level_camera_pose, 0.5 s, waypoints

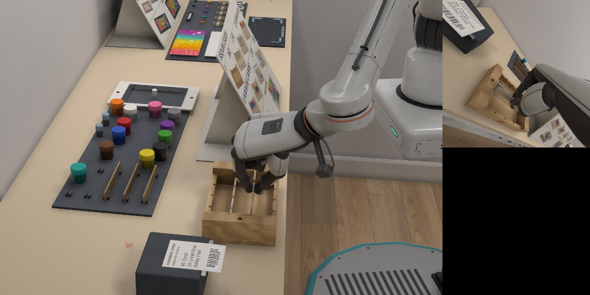R 85 780 1249, -4 93 37, -98 -12 18, 0, tips 21 57 176, 23 76 177, 9 63 89, -14 60 80, -31 60 72. Base. Camera 859, 1 49 87, 100 -2 0
R521695562496593537402488518000t500500500i500500500m500500500r500500500l500500500 B500500500

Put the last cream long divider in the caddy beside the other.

R521696562494594534402488516001t502513496i502488495l501500500
